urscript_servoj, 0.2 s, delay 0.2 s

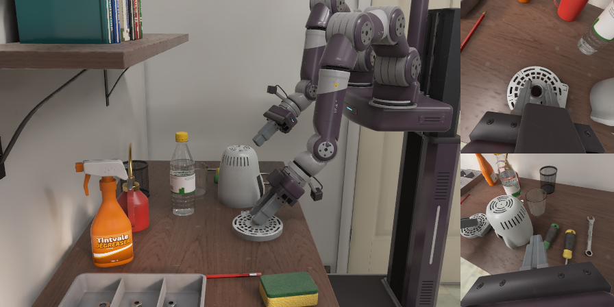R joints -50 45 10 114 28 -41 168, 442 157 904, 69 34 -63, 49 -87 7, 0. L joints 46 46 37 86 -45 -35 11, 459 473 800, 67 11 -74, 18 -98 1, 27. Torso joints 709. Camera 529 1469 1246, 0 -96 -28, -100 0 1
servoj([-0.8713, 0.7940, 0.1712, 1.9822, 0.4962, -0.7133, 2.9356]) # right
rq_move(255) # right
servoj([0.8031, 0.8030, 0.6521, 1.5079, -0.7796, -0.6087, 0.1997]) # left
rq_move(180) # left
set_torso([0.709])

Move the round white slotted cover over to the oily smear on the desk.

servoj([0.8033, 0.8011, 0.6507, 1.5104, -0.7824, -0.6071, 0.2028]) # left
rq_move(126) # left
